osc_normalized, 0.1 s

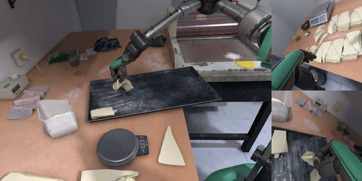R 357 -675 949, -2 0 -100, 43 -90 -1, 0, tips 15 48 120, 16 61 126, 4 59 125, -12 53 122, -28 88 110. L 568 -26 1103, 0 0 -100, -100 0 0, 96, tips 15 12 123, 21 -106 124, 4 -106 125, -13 -107 122, -28 -104 102. Camera 720 -113 1388, -50 -63 -60, -75 66 -7

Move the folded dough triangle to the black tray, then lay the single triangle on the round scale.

[0.001, 0.000, -0.106, 0.000, 0.000, 0.000, 1.00, 0.000, 0.000, 0.000, 0.000, 0.000, 0.000, 0.000, 0.000, 0.000, 0.000, 0.000, 0.000, 0.000, 0.000, 0.000, 0.000, 0.000, 0.000, 0.000, 0.000, 0.000, -1.00, 0.000, 0.000, 0.000, 0.000, 0.000, 0.000, 0.000, 0.000, 0.000, 0.000, 0.000, 0.000, 0.000, 0.000, 0.000]
